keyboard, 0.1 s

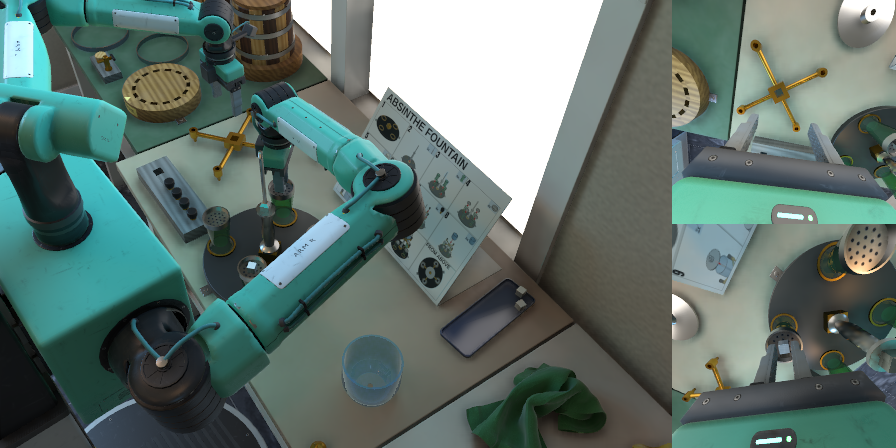R -104 1041 1010, 0 100 0, -18 0 -98, 21. L -237 1003 1229, 0 100 0, 62 0 -78, 74. Base. Camera 1174, 1 76 65, 100 -1 0

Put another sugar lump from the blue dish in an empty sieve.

R> d8 r11 s5 q1
